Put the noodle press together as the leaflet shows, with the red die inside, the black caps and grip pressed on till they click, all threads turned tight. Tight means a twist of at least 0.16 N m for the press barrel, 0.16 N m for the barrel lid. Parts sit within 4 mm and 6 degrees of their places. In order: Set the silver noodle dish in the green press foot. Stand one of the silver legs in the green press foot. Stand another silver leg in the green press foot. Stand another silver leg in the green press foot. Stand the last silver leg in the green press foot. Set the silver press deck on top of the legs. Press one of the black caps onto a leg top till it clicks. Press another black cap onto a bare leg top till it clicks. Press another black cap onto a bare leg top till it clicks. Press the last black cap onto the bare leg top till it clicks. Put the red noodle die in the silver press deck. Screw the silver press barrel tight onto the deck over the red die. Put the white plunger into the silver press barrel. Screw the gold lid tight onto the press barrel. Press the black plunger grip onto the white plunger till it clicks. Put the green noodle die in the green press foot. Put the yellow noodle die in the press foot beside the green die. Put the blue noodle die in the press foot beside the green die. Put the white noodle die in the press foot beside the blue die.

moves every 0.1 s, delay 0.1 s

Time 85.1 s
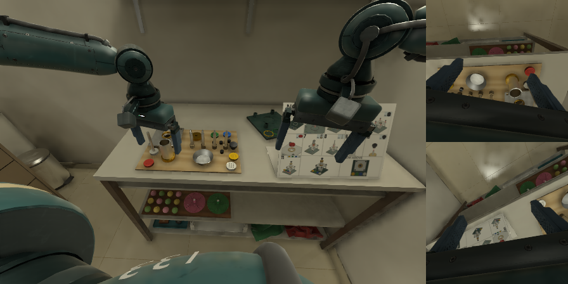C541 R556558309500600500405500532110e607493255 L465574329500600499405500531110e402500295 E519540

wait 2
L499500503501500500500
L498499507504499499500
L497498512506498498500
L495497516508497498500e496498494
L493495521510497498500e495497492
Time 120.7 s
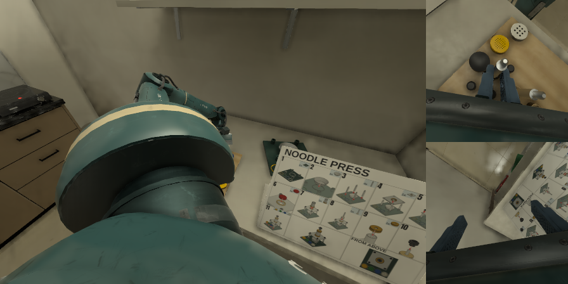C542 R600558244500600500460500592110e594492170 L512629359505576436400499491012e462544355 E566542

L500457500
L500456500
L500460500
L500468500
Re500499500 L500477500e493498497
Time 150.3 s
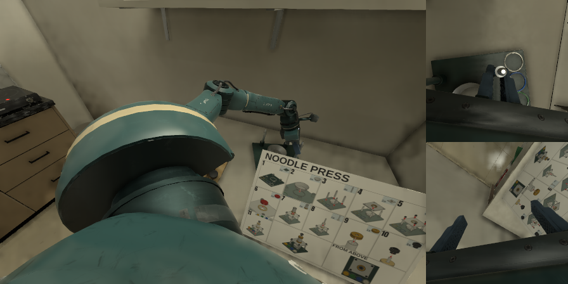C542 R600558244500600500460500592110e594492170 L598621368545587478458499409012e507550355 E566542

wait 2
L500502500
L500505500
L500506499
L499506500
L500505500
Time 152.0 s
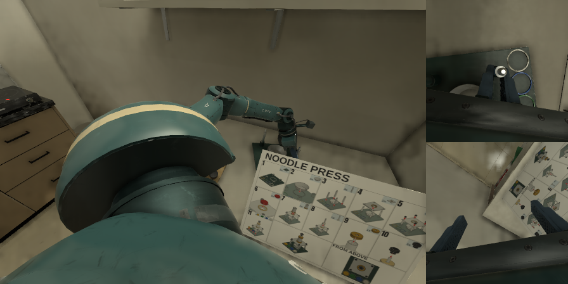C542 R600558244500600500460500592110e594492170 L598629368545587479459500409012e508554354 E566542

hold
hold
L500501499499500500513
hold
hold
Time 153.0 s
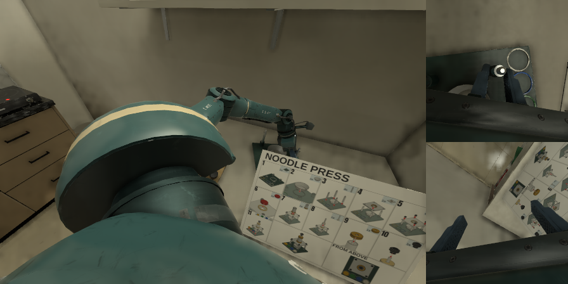C542 R600558244500600500460500592110e594492170 L598630368545587479459499409025e508554354 E566542

hold
hold
L500488500
L500475500
L500461500e491478506
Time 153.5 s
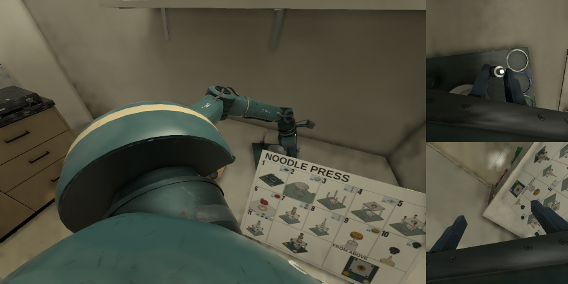C542 R600558244500600500460500592110e594492170 L598627368545587479459499409025e508554354 E566542

L497454500e489475507
L484455500500501500500
L467465501500502500507
L454479502500503500500
L447491501499504500500
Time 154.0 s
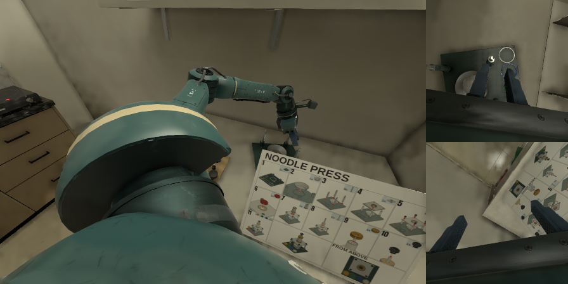C542 R600558244500600500460500592110e594492170 L589606369545587479457500410032e496542358 E566542

L445498501499505501500
L445501501500505500500
L445501501500505500500
L444501502499504500500
L444502502499504501500
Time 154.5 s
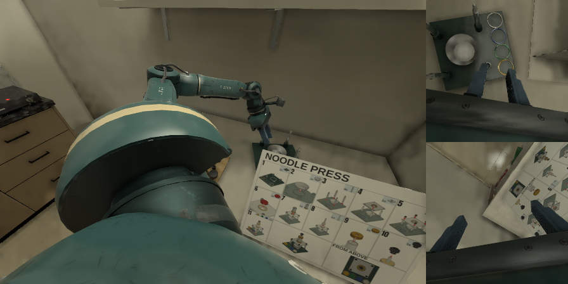C542 R600558244500600500460500592110e594492170 L559604369543587475450500413032e469540357 E566542

L445502501500504501500
L445501501500504500500
L445501502500504500500
L444502502500505501500e465497480
L445501502500505501500e468499479
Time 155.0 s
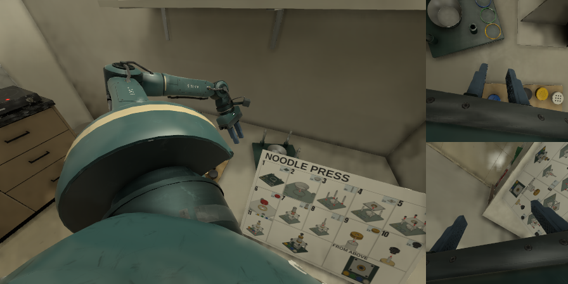C542 R600558244500600500460500592110e594492170 L529605370541587472444499417032e447536348 E566542

L445501501499504500500e469499477
L445501501499504500500
L444502501500504500500
L444502502500504501500
L444501502500504501500
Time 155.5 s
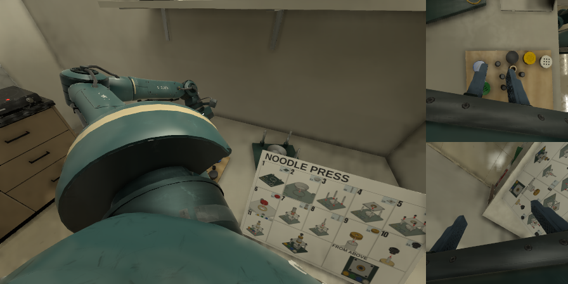C542 R600558244500600500460500592110e594492170 L499606371539587468438499422032e431535336 E566542

L445501502500504500500
L445502501500504500500e485501481
L446503501499505501500e489503485
L451505501499504501500
L459508502500503500500
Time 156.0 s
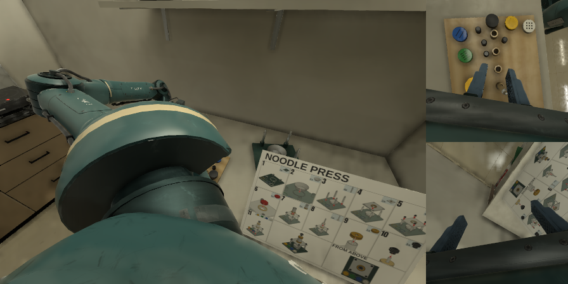C542 R600558244500600500460500592110e594492170 L469607372536587465432499427032e422534326 E566542

L472511501500502500500
L485512501
L495508501
L499503500
hold
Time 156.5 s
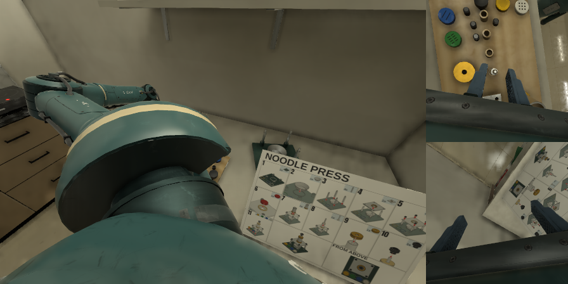C542 R600558244500600500460500592110e594492170 L458611372535586464430499429032e421536324 E566542

hold
L500509500
L500518501
L500524501
L500527500
L500528500
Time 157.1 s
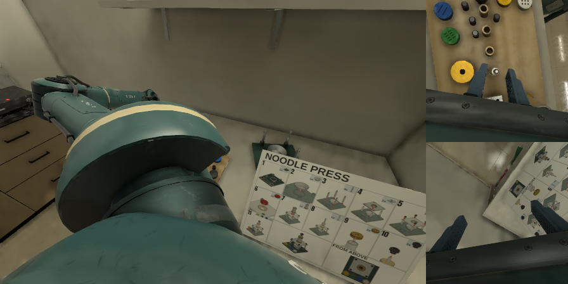C542 R600558244500600500460500592110e594492170 L458618372535586464430499429032e423538326 E566542

L500527500
L500522500
L500516500501500501500e502510502
L500508500e500506499
Le500501500
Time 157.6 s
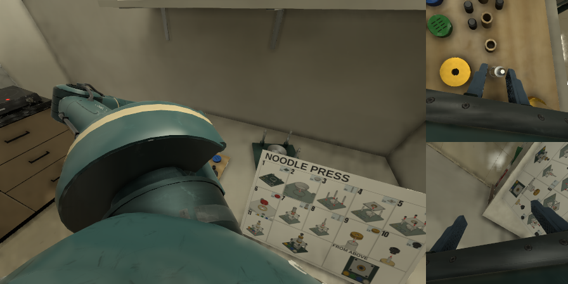C542 R600558244500600500460500592110e594492170 L458630372535587464430499429032e425543329 E566542

hold
hold
hold
L500500500500500500468
hold
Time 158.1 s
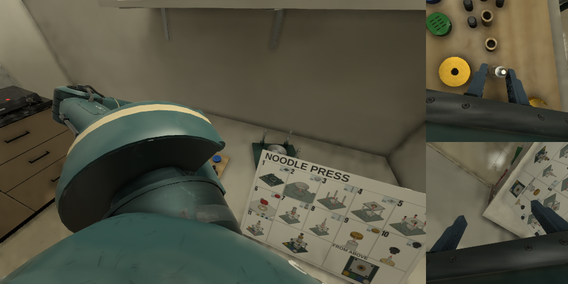C542 R600558244500600500460500592110e594492170 L458631372534587465430499429032e425543329 E566542

hold
hold
hold
hold
hold
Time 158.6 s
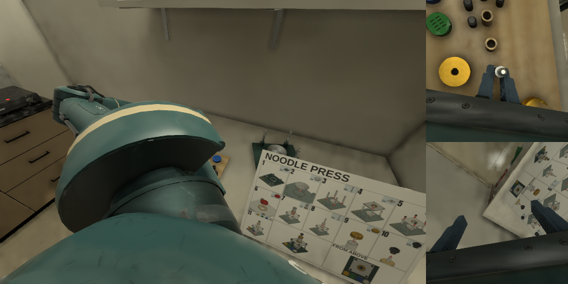C542 R600558244500600500460500592110e594492170 L458631372534587465430499429012e425543329 E566542

hold
L500489500
L502478500
L512469499
L525467499
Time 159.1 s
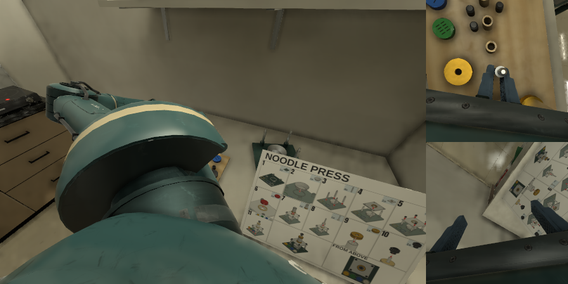C542 R600558244500600500460500592110e594492170 L459625372534587465430499429012e424541328 E566542

L539476499500502499500
L548487499499503499500e510499513
L553495500499503500500e515503518
L554498500500503500500e518503521
L554499500e521502522
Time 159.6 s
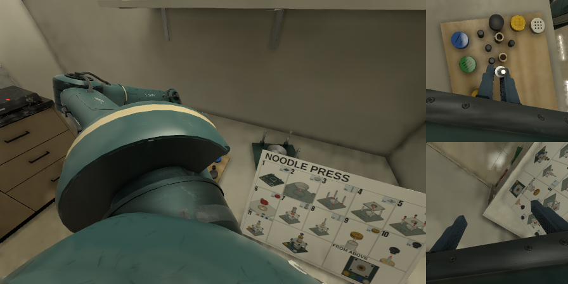C542 R600558244500600500460500592110e594492170 L483616372533587463427498431012e427538332 E566542

L553499500500502500500e523503521
L553500499500503500500
L553500499
L553499499500502499500
L553499500500503499500
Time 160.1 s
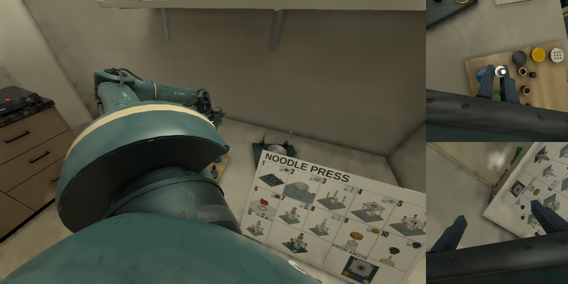C542 R600558244500600500460500592110e594492170 L511616371531587461424498435012e441539345 E566542

L553499500
L554500500501502500500
L553500499501503500500
L553499499500503500500
L553500500500502500500
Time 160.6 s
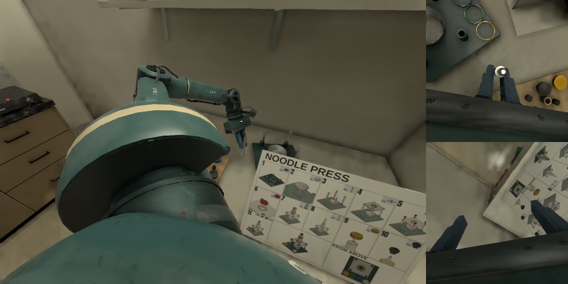C542 R600558244500600500460500592110e594492170 L540616371529587460421498439012e462540355 E566542

L552501500500502500500e549501508
L546504499500502499500
L538506500501502499500
L525511500
L515511500
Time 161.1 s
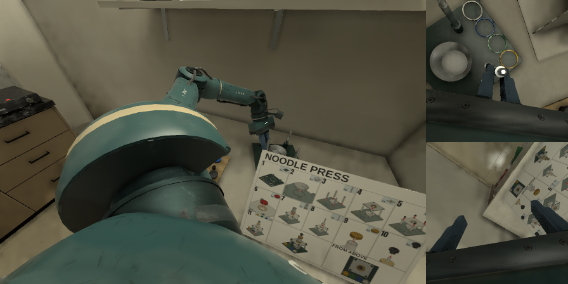C542 R600558244500600500460500592110e594492170 L565618371528587459419499442012e487542359 E566542

L506507500
hold
hold
L499501500
L499503500
L499505500
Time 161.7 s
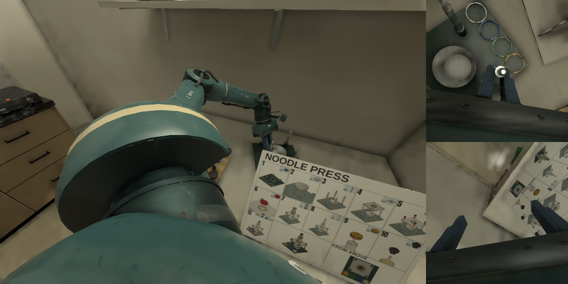C542 R600558244500600500460500592110e594492170 L567621371528587459419499442012e492543359 E566542

L500505500
L500505500
L500505500
L500506500
L500506500500500501500
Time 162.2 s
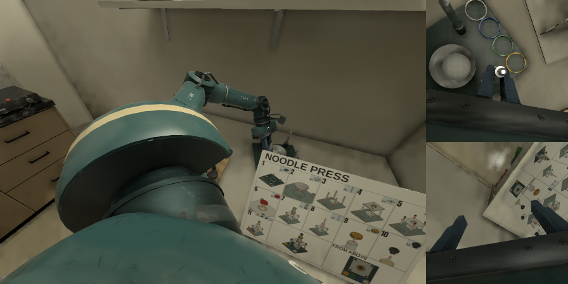C542 R600558244500600500460500592110e594492170 L567624371528587459419499442012e492545359 E566542

L499506500
L499506500
L499506500
L499506500
L499506500
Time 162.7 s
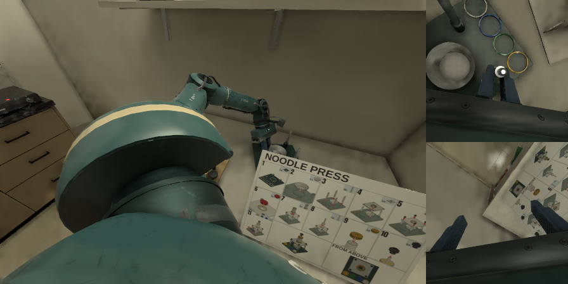C542 R600558244500600500460500592110e594492170 L567627371528587459419499442012e494546358 E566542

L499506500
L499506499
L499505499
hold
L499501500
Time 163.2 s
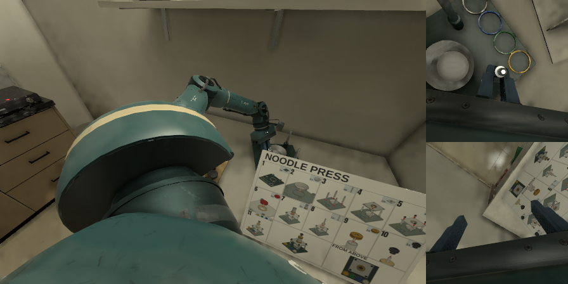C542 R600558244500600500460500592110e594492170 L567630371528587460419499442012e494547358 E566542

hold
hold
L499501500500500501514
hold
hold
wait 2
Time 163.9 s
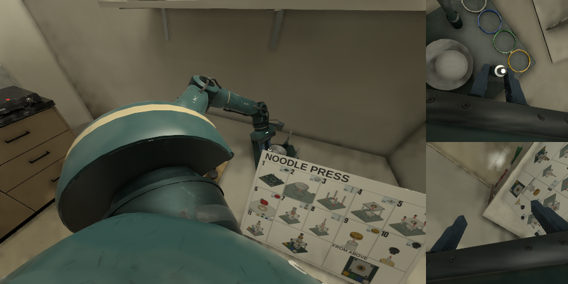C542 R600558244500600500460500592110e594492170 L567630371527587459419498442026e495548358 E566542

hold
L500488500
L500475500
L500461500
L498454500
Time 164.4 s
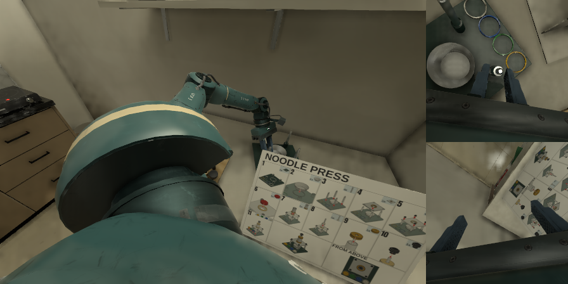C542 R600558244500600500460500592110e594492170 L567623371527587459419498442026e493545358 E566542

L486458503499496500500
L471469506499490501540
L458485510500482502540
L452497512500475502538
L449505512499473502500
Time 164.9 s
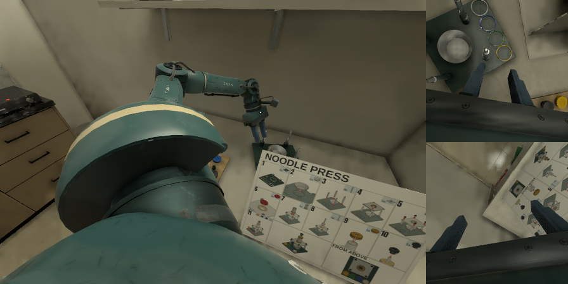C542 R600558244500600500460500592110e594492170 L553607374533588466432497427045e475539358 E566542

L448508512499475503500
L448509513499476503500e452504478
L448508513500476503500e454506475
L447508513500476503500
L447508513499476502500
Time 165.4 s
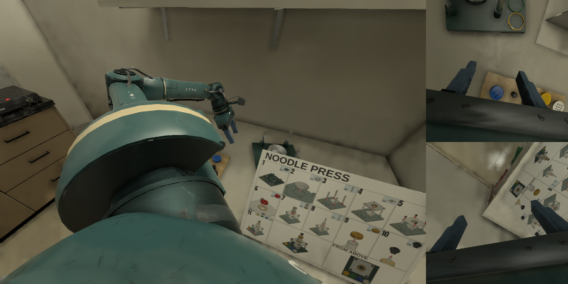C542 R600558244500600500460500592110e594492170 L525610381542589484473495404069e446540348 E566542

L446509513499476502500
L446509513500476503500e470500473
L446509513500476503500
L446508513500476502500
L445508513500476503500
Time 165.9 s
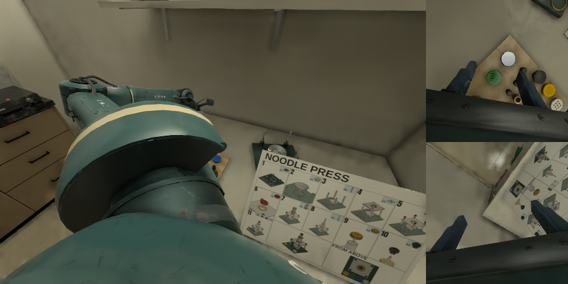C542 R600558244500600500460500592110e594492170 L496615388541591502519494402069e429540334 E566542

L446508513500476503500e484497479
L446508512500476503500e486499480
L445508512500476502500
L444509512500476503500
L444509512499475503500
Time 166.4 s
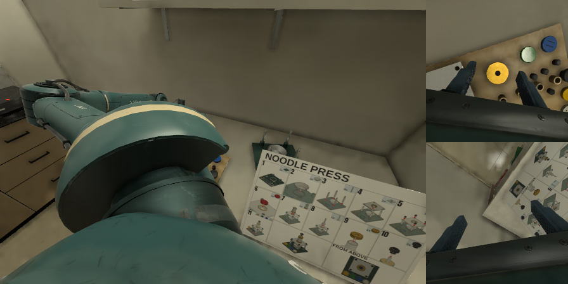C542 R600558244500600500460500592110e594492170 L466619395532593519560495420069e420538322 E566542

L445509513500474503500e495499492
L447510512500474503500
L453511509500478502500
L463512507500483502500
L476514505500491501500
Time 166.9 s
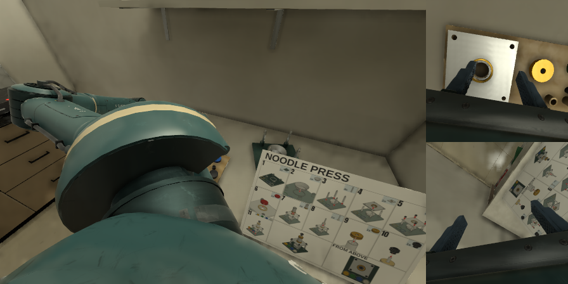C542 R600558244500600500460500592110e594492170 L439624400517594530589498454069e418537319 E566542

L487513504500497501500
L494508502
hold
hold
hold
L501509500
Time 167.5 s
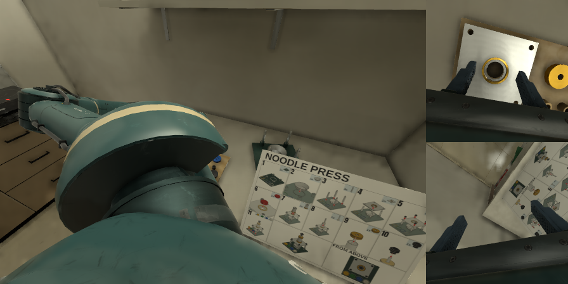C542 R600558244500600500460500592110e594492170 L433629402514594530591499459069e419540320 E566542

L501517500
L501517501
L501513500
L501508500
L500503500
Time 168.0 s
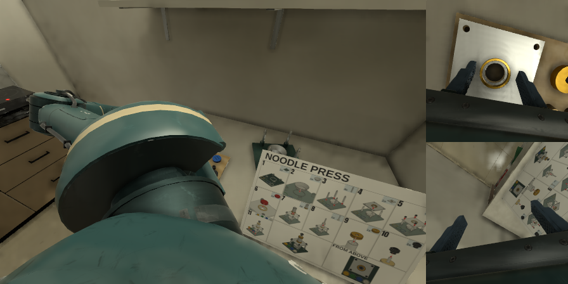C542 R600558244500600500460500592110e594492170 L434635402514594530591499459069e420543322 E566542

hold
L500499500500501500460
L500499500500501500460
L500500500500500500460
L500500500500500500460
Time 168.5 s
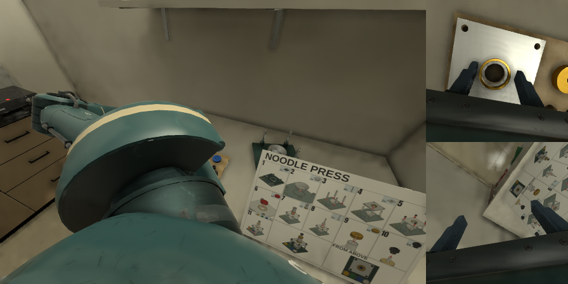C542 R600558244500600500460500592110e594492170 L434636402515594530591499458059e420544322 E566542

L500500500500500500490
L500500500500500500490
L500500500500500500490
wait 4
L501490500e497496494
L504478500
L514467499501499500500
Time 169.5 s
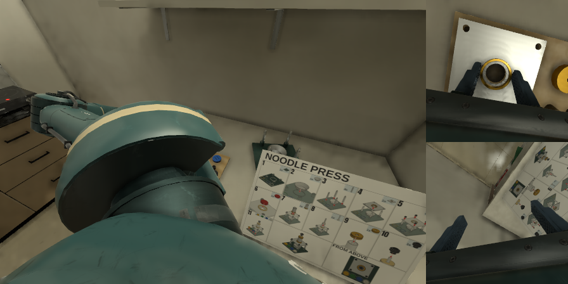C542 R600558244500600500460500592110e594492170 L434635401514594530591500458053e420543321 E566542

L526462497
L538467496500498500500e502473502
L546477495500496500500e506477507
L552486495500496499500e510483513
L553490495500496499500e512489516
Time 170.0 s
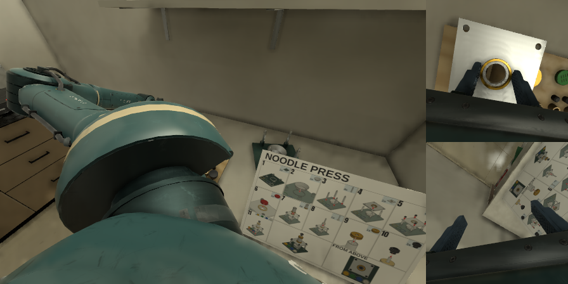C542 R600558244500600500460500592110e594492170 L449619400513594531592500462053e420530321 E566542

L552491495500497500500
L552491495500497500500
L552491494500496499500
L552491494500496499500e516505519
L552491495500497499500e517510520
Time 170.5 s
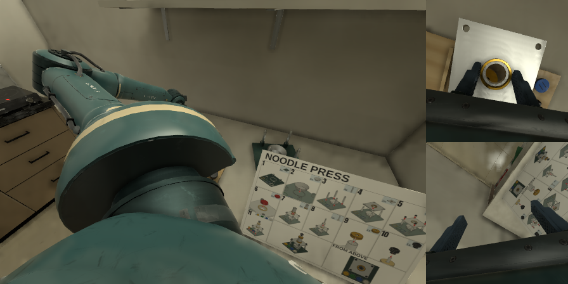C542 R600558244500600500460500592110e594492170 L478615397511594532595500468053e428526331 E566542

L552491495500497499500e519511521
L552491494501496499500e524511523
L552491494501496500500e528513524
L553491494500497500500
L553491495500497499500
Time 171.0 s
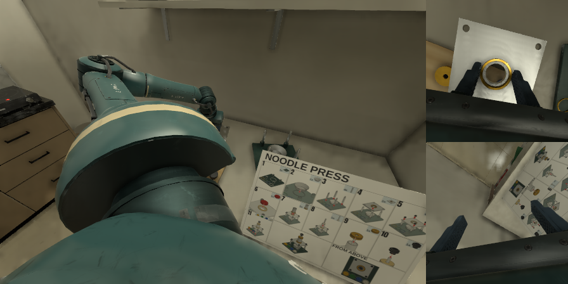C542 R600558244500600500460500592110e594492170 L506611394509594533597500474053e439532343 E566542

L552492494500497499500
L552491494500497500500
L552491494500497500500
L552491495500497499500
L552491495501497499500
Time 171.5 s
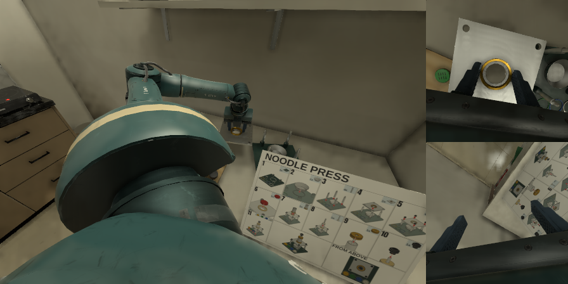C542 R600558244500600500460500592110e594492170 L534608392507594533598500480053e459539354 E566542

L552490494501497500500
L553491494500497500500
L552491494500496500500
L552493494500496499500
L551496494500497499500e553502496
